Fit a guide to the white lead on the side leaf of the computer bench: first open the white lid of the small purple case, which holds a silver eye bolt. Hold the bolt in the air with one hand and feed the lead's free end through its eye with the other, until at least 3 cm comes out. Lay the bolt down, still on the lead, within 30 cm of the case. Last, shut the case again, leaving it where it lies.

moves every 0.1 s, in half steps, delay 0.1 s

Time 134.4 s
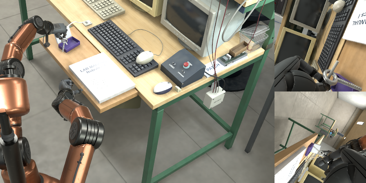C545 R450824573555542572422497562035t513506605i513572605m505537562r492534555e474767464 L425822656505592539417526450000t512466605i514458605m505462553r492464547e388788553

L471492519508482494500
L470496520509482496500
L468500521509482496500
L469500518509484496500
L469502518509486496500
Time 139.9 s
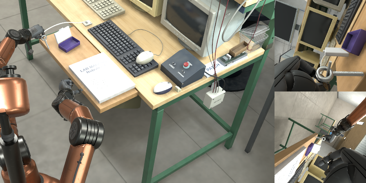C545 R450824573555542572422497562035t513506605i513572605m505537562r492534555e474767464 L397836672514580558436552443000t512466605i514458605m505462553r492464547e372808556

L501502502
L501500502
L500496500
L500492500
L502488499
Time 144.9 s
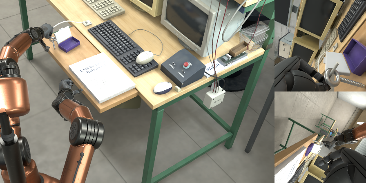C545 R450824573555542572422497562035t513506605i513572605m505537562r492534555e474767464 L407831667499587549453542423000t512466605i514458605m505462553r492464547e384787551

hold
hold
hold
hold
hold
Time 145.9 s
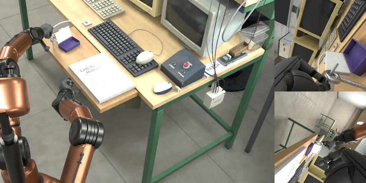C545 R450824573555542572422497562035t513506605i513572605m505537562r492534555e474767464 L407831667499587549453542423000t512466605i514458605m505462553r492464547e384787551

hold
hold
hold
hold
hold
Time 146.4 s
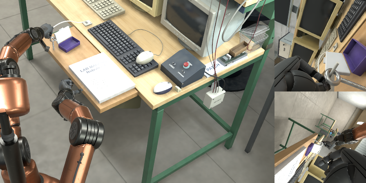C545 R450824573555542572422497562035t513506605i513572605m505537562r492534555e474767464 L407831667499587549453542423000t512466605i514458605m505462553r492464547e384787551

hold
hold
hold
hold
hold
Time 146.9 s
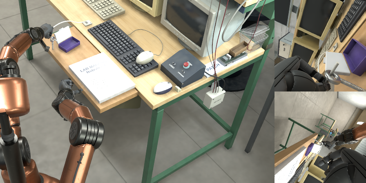C545 R450824573555542572422497562035t513506605i513572605m505537562r492534555e474767464 L407831667499587549453542423000t512466605i514458605m505462553r492464547e384787551

hold
hold
hold
hold
hold
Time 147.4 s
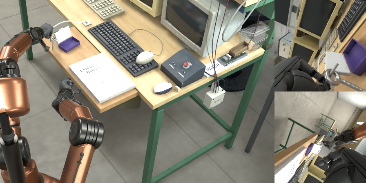C545 R450824573555542572422497562035t513506605i513572605m505537562r492534555e474767464 L407831667499587549453542423000t512466605i514458605m505462553r492464547e384787551

hold
hold
hold
hold
hold
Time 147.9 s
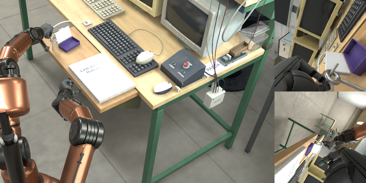C545 R450824573555542572422497562035t513506605i513572605m505537562r492534555e474767464 L407831667499587549453542423000t512466605i514458605m505462553r492464547e384787551

hold
hold
hold
hold
hold
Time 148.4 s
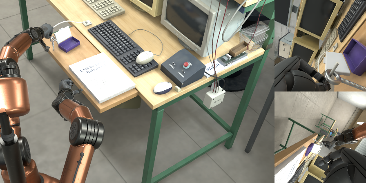C545 R450824573555542572422497562035t513506605i513572605m505537562r492534555e474767464 L407831667499587549453542423000t512466605i514458605m505462553r492464547e384787551

hold
hold
hold
hold
hold
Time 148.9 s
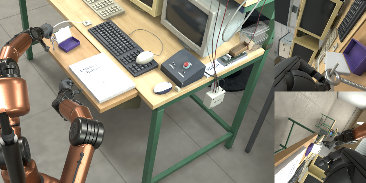C545 R450824573555542572422497562035t513506605i513572605m505537562r492534555e474767464 L407831667499587549453542423000t512466605i514458605m505462553r492464547e384787551

hold
hold
hold
hold
hold
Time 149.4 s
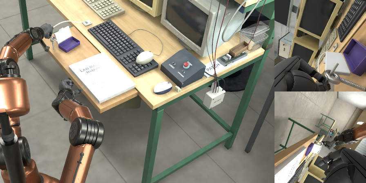C545 R450824573555542572422497562035t513506605i513572605m505537562r492534555e474767464 L407831667499587549453542423000t512466605i514458605m505462553r492464547e384787551

hold
hold
hold
hold
L497500500
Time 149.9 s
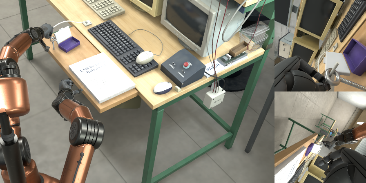C545 R450824573555542572422497562035t513506605i513572605m505537562r492534555e474767464 L407831667499587549453542423000t512466605i514458605m505462553r492464547e384787551

L497502500
L494504502501502502500
L491504504501504502500
L484504509502506499500
L479502513503506498500
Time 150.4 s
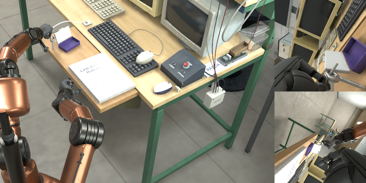C545 R450824573555542572422497562035t513506605i513572605m505537562r492534555e474767464 L406832667499587549451542424000t512466605i514458605m505462553r492464547e382789552

L478504511505508496500
L478506511506510498500
L478508511506512498500
L480510510508512497500
L482512509506510495500
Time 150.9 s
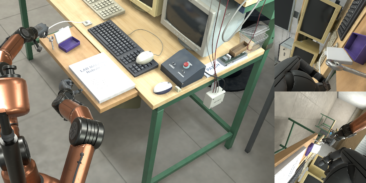C545 R450824573555542572422497562035t513506605i513572605m505537562r492534555e474767464 L401834671506585552446547430000t512466605i514458605m505462553r492464547e377798555

L482514509506510495500
L485512506508510497500
L488510504505506496500
L492506503503504498500
L497504502503502498500
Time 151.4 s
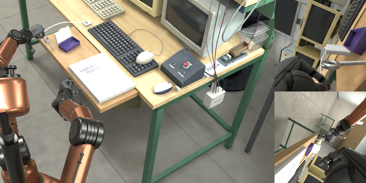C545 R450824573555542572422497562035t513506605i513572605m505537562r492534555e474767464 L397837673514582556442553438000t512466605i514458605m505462553r492464547e373808557

hold
L497500500500500500500
hold
hold
L502496499
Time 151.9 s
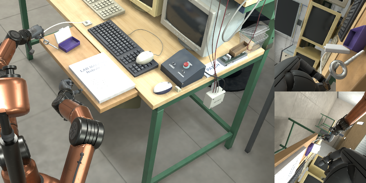C545 R450824573555542572422497562035t513506605i513572605m505537562r492534555e474767464 L396838674516581557442554439000t512466605i514458605m505462553r492464547e373811558

L502494499502496499500
L503494500500494497500
L504492502499494496500
L508490501499492496500
L508490501499490496500
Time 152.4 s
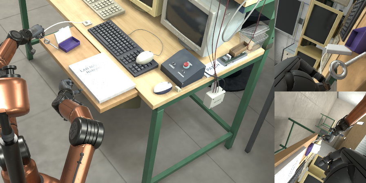C545 R450824573555542572422497562035t513506605i513572605m505537562r492534555e474767464 L397837674515580557444555438000t512466605i514458605m505462553r492464547e373809557

L508490501500490493500
L511490502498490491500
L510492500498492494500
L511494495498494497500
L508496494497498500500
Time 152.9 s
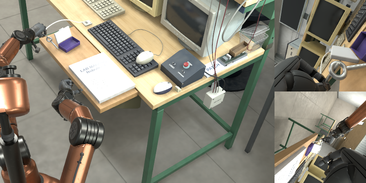C545 R450824573555542572422497562035t513506605i513572605m505537562r492534555e474767464 L400834674515580558453557433000t512466605i514458605m505462553r492464547e373805556

L506496495496500501500
L506498495
L504500495498500501500
hold
L500498500
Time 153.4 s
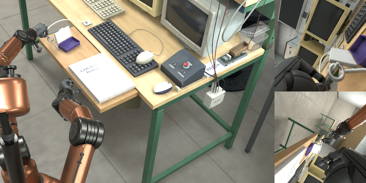C545 R450824573556542572422497562035t513506605i513572605m505537562r492534555e474767464 L402834673515582556454555431000t512466605i514458605m505462553r492464547e374802555

hold
hold
L503500498498500501500
L506500495
L513498491498502501500
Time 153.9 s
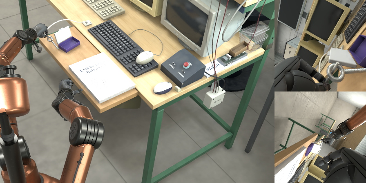C545 R450824573556542572422497562035t513506605i513572605m505537562r492534555e474767464 L402834673514582555453555430000t512466605i514458605m505462553r492464547e374802555

L515498489496502501500
L514500492
L511500495498500501500
L503500498500502503500
L498500501
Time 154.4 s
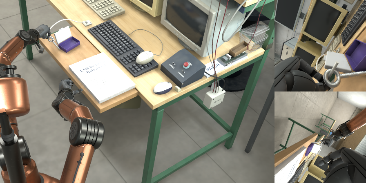C545 R450824573556542572422497562035t513506605i513572605m505537562r492534555e474767464 L405834671514584553452553430000t512466605i514458605m505462553r492464547e375799555

L494502505501504502500
L492504506504508502500
L489506505504510502500
L489506505504510502500
L494508505504512505500
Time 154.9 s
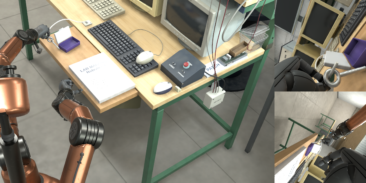C545 R450824573555542572422497562035t513506605i513572605m505537562r492534555e474767464 L404835672516583554447553434000t512466605i514458605m505462553r492464547e375804556

L497510502505514506500
L498508501505510506500
L497504500504506505500
L500500500
hold
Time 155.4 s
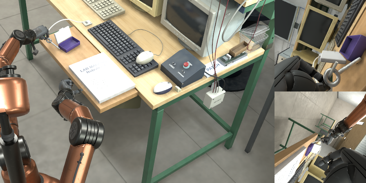C545 R450824573555542572422497562035t513506605i513572605m505537562r492534555e474767464 L402838673517582555438553442000t512466605i514458605m505462553r492464547e375809558

hold
hold
L500498497502502499500
L503500498503504500500
L505506496506508501500
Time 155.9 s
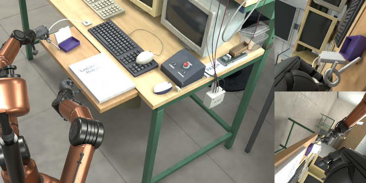C545 R450824573555542572422497562035t513506605i513572605m505537562r492534555e474767464 L403838673518581556438553443000t512466605i514458605m505462553r492464547e375810558

L508508494508512501500
L510508493510514503500
L511510492512516506500
L510510490515518511500
L512510489515518514500
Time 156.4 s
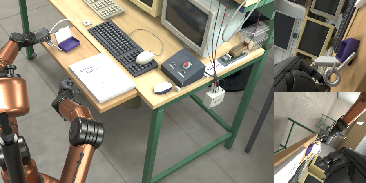C545 R450824573555542572422497562035t513506605i513572605m505537562r492534555e474767464 L405840671522577560430555454000t512466605i514458605m505462553r492464547e373814558

L512508489511518515500
L513506491507516517500
L515504489507516517500
L513504488505516516500
L512504489502514516500
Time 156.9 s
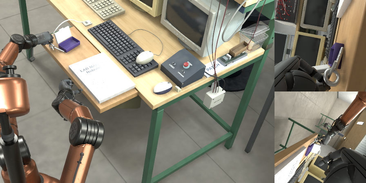C545 R450824573555542572422497562035t513506605i513572605m505537562r492534555e474767464 L408842669522574564418549471000t512466605i514458605m505462553r492464547e373815559

L511502492502514516500
L510500493501510512500
L505500494500506507500
hold
hold
